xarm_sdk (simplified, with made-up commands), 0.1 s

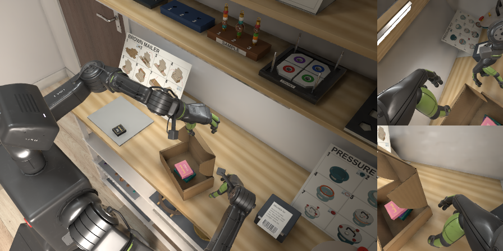R 474 -297 870, -21 54 -82, 98 12 -18, 76, tips 15 1 124, 24 92 126, 6 92 125, -10 41 66, -22 39 59. L 500 -182 1092, 24 3 -97, -78 61 -17, 56, tips 15 -11 125, 24 -82 125, 6 -82 125, -10 -40 66, -21 -39 60. Base. Camera -10 -604 1876, 47 46 -75, 69 -72 0
right.set_servo_cartesian([474.4, -297.0, 869.9, -167.5, -33.4, 89.8])
right.set_gripper_position(671)
right.move_thumb(15.3, 1.4, 124.1)
right.move_index(23.8, 92.2, 125.7)
right.move_middle(6.4, 92.2, 125.5)
right.move_ring(-9.7, 40.6, 66.0)
right.move_little(-21.5, 39.5, 59.3)
left.set_servo_cartesian([499.7, -182.0, 1091.8, -170.0, 9.9, -126.3])
left.set_gripper_position(494)
left.move_thumb(15.0, -11.4, 124.7)
left.move_index(23.6, -81.9, 125.4)
left.move_middle(6.4, -82.4, 125.0)
left.move_ring(-9.9, -40.0, 65.8)
left.move_little(-21.5, -39.2, 59.7)
base.move(0.0, 0.0, 0.0)

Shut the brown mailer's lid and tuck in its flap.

right.set_servo_cartesian([476.8, -285.3, 865.6, -167.5, -33.4, 89.8])
right.set_gripper_position(676)
right.move_thumb(15.4, 1.1, 124.1)
right.move_index(23.8, 92.4, 125.7)
right.move_middle(6.3, 92.6, 125.5)
right.move_ring(-9.8, 40.6, 66.1)
right.move_little(-21.3, 39.5, 59.4)
left.set_servo_cartesian([507.0, -185.6, 1082.7, -169.6, 9.9, -126.3])
left.move_thumb(15.1, -11.1, 124.7)
left.move_index(23.6, -82.8, 125.3)
left.move_middle(6.4, -82.6, 125.1)
left.move_ring(-9.9, -40.0, 65.9)
left.move_little(-21.2, -39.3, 59.7)
base.move(0.0, 0.1, 0.0)
